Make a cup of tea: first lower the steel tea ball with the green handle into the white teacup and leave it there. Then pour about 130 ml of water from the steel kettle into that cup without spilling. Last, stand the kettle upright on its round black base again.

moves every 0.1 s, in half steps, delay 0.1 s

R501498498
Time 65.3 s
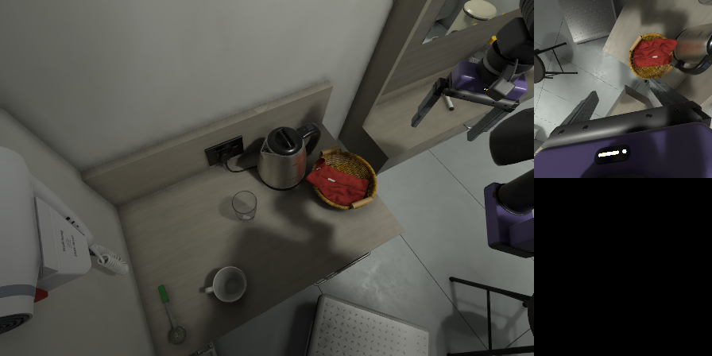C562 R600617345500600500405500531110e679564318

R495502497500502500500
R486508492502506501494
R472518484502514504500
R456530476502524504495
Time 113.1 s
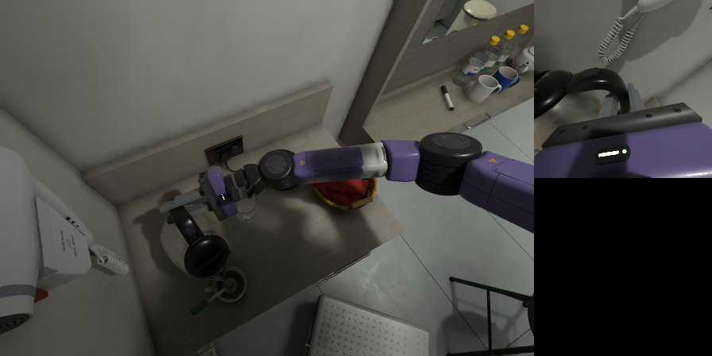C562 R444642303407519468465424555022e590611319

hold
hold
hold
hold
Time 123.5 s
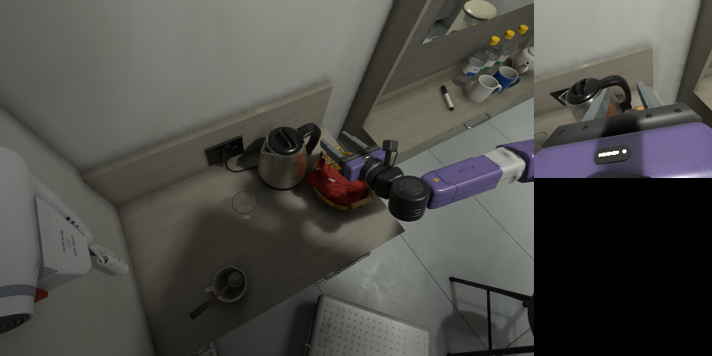C562 R549650364460536584591503542059e658607324

R501494498500500500503
hold
hold
hold
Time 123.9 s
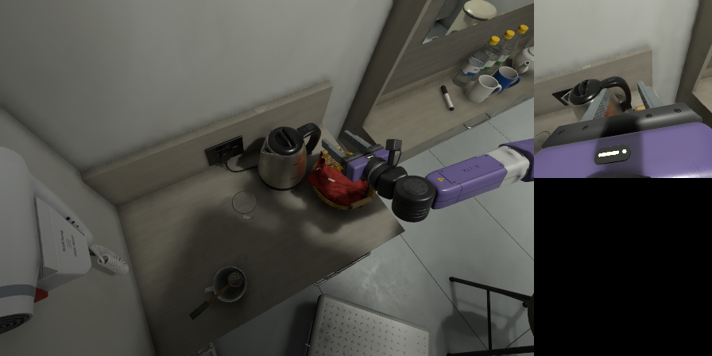C562 R549649363460537584591503542062e658607324

hold
hold
hold
hold
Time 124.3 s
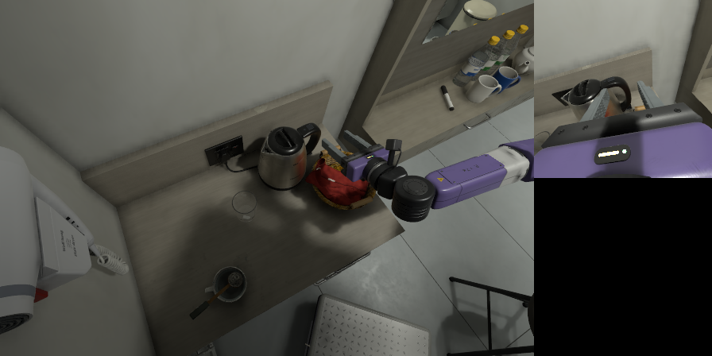C562 R549649363460537584591503542062e658607324

R498498499
hold
R499496497
hold
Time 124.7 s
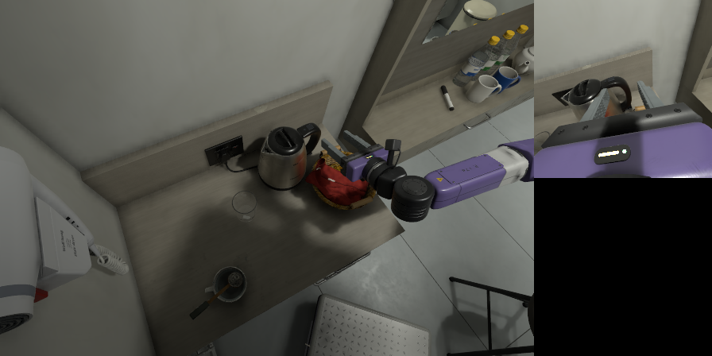C562 R549649363460537584591503542062e658607324

hold
hold
hold
hold
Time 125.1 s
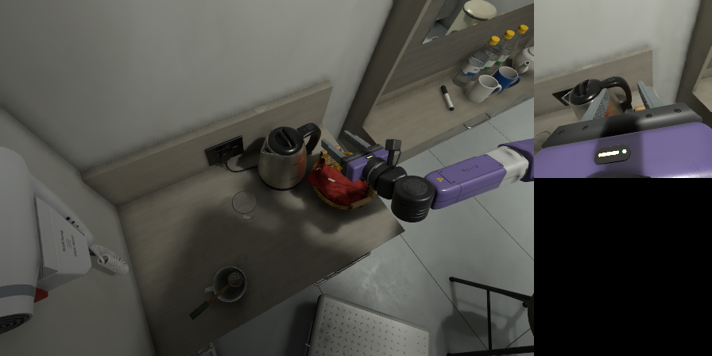C562 R549649363460537584591503542062e657607324

hold
hold
hold
hold
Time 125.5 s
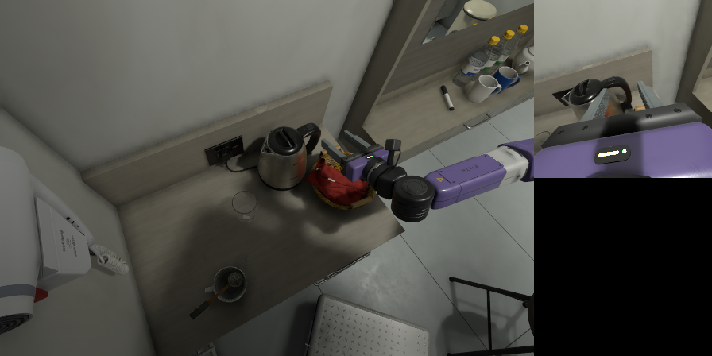C562 R549649363460537584591503542062e657607324

hold
hold
hold
hold
